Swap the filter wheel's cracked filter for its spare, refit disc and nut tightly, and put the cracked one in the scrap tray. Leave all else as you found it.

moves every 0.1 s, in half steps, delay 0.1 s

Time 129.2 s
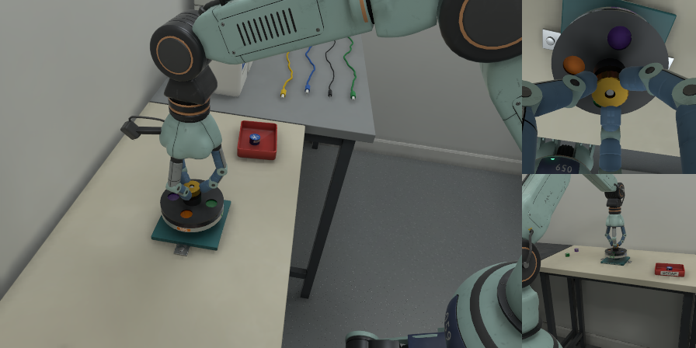C541 R483615372501600500550500587022t500481645i520506645m486510644e561524350

R496500502499554502500t500522487i468489480m522481483
R495500503499546502500
R496498505500538500500
R496498505500524500500i466492480m519478483
Ri468493481m521476482
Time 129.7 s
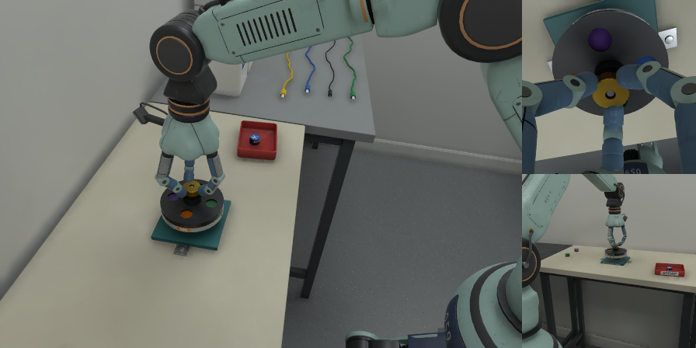C541 R482615372500600500582500557021t500482645i519504644m486513645e561524350

Ri469495482m522475480
hold
R500500500502506501500
R500500500502528501500i468496482m522474480
R500500500500548500500i468497481m521473480
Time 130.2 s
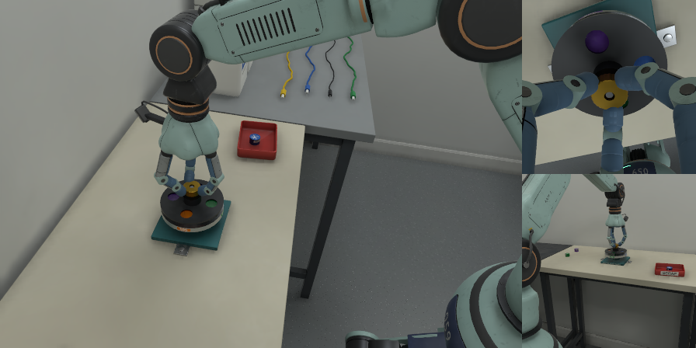C541 R482615372500600500585500553021t500482644i518504644m486513645e561524350

R500500500500552500500
R501498498500544500500i467501482m519469480
R503498500500526500500t501521488i467504482m517467479
hold
Rt501521488i466507483m515464479
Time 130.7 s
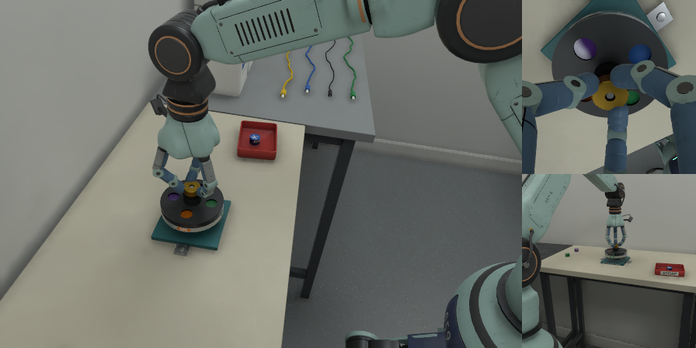C541 R482615373500600500598500521021t500482644i518500644m489516644e560524350

Rt501521488i466508483m515463479
Rt501516492i473506488m513470485
Rt500506498i491500497m506490496
Rt500499500i501500500m499501500
Rt500497500i502502500m497501500
Rt500496499i503504500m495502500
Rt500483501i515513501m482506501
Rt500480502i518516502m482503502
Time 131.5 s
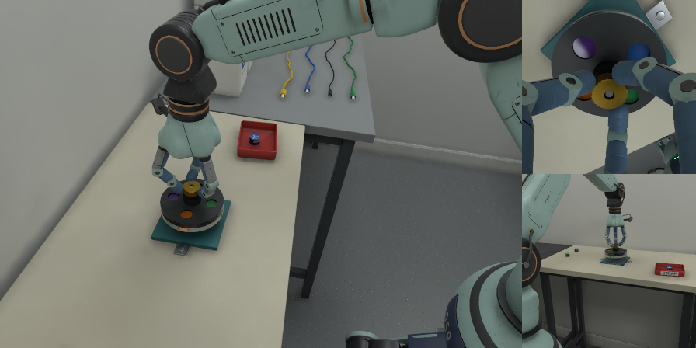C541 R482614373500600500598500521028t500478645i522500644m486518644e561524350

Rt500488502i510516502m486501502
Ri502509501m493499501
Rm497499500
R500496500i498501500
R500480500m499499500
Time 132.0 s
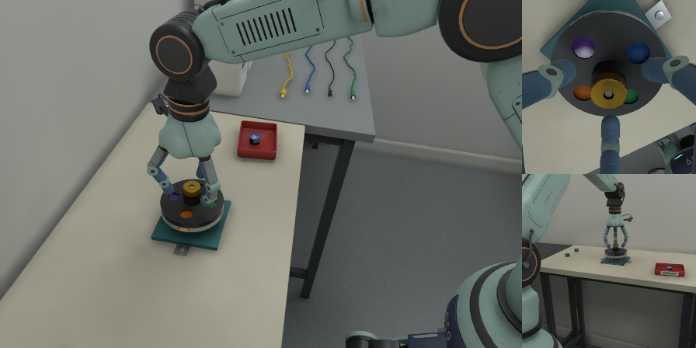C541 R482614373500600500598500520060t500462647i534518646m468520647e561524350

R500462500
R503458500501494506500
R506466499500486513500
R507474501500480518500
R507480503502476523500
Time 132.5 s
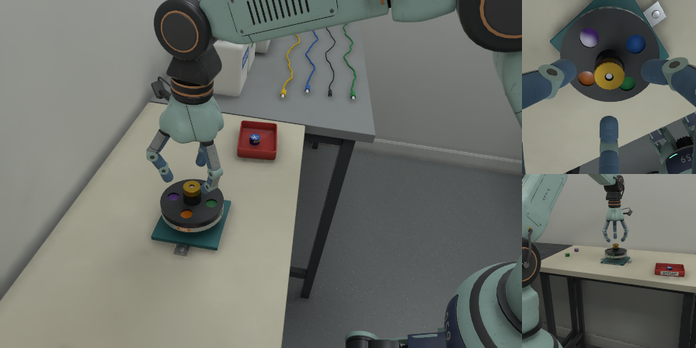C541 R482606372495600500597504525060t500462647i533519646m467519646e565520349

R509482502502474523500
R509480502501474524500
R509480502501476524500
R509480502501474524500
R509482502503474525500
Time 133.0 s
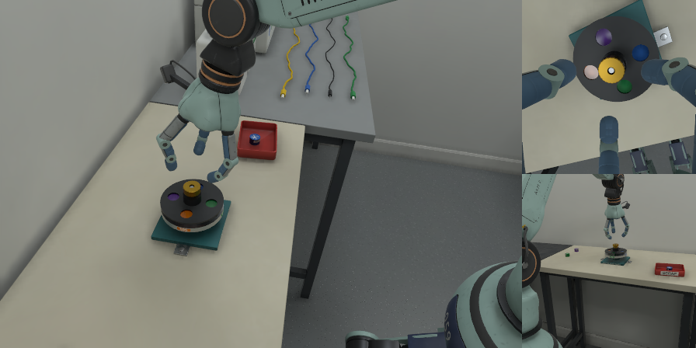C541 R484601373474597498585524547060t500462647i533519646m467519646e577511347

R507482503502474523500
R507482503502474523500
R509482505501474524500
R510482503501474524500
R509482502502474523500
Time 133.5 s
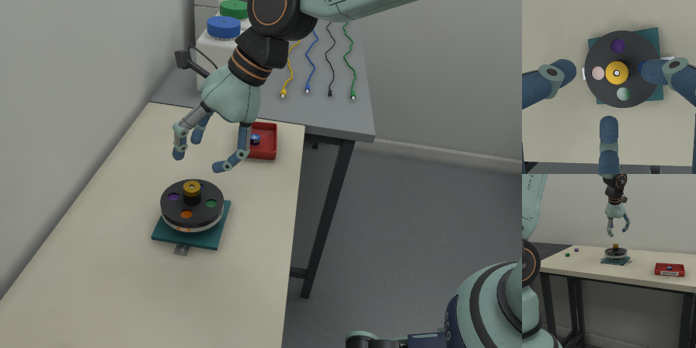C541 R486596373454588490563541566060t500462647i533519646m467519646e586506346

R507484503502474523500
R507484503501474524500
R507484503501474524500
R507486503502476520500
R505488504503482515500
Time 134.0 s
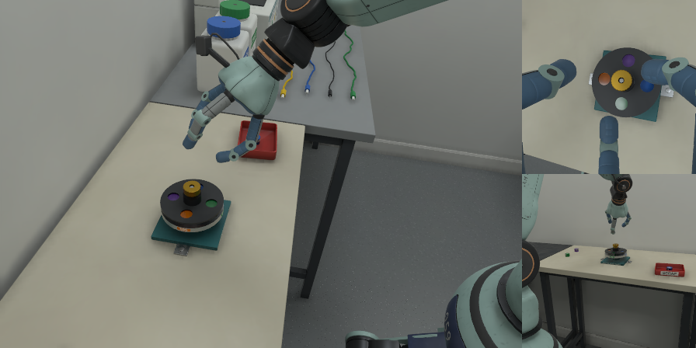C541 R487591374439576478535551578060t500462647i533519646m467519646e591505346

R503492503501488511500
hold
R500500500500498503500
hold
hold
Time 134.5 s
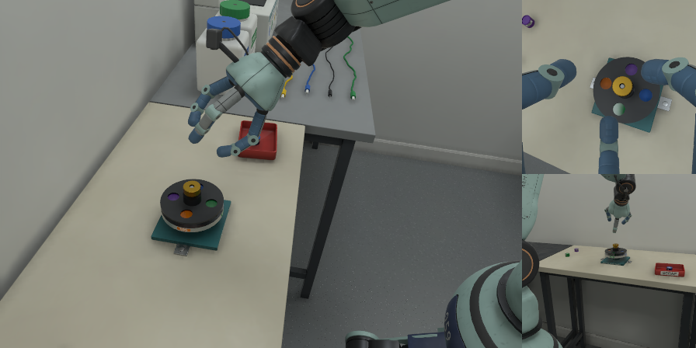C541 R488589374435571472523553582060t500462647i533519646m467519646e591505347

hold
hold
hold
hold
hold
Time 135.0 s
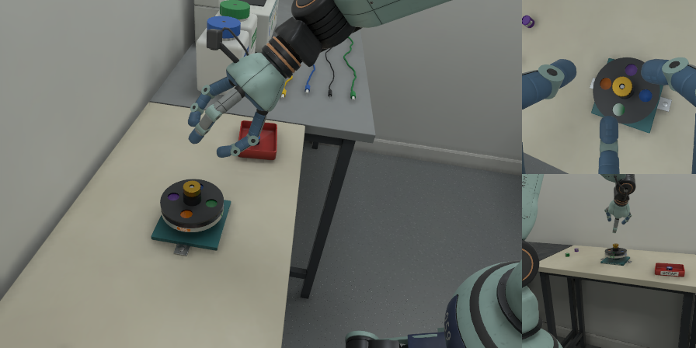C541 R488589374435571472523553582060t500462647i533519646m467519646e591505347

hold
hold
hold
hold
hold
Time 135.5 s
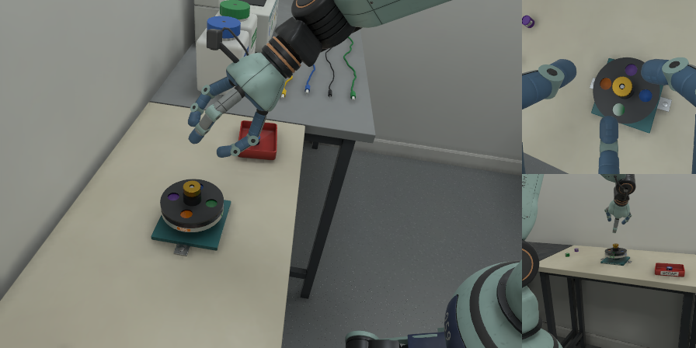C541 R488589374435571472523553582060t500462647i533519646m467519646e591505347

done
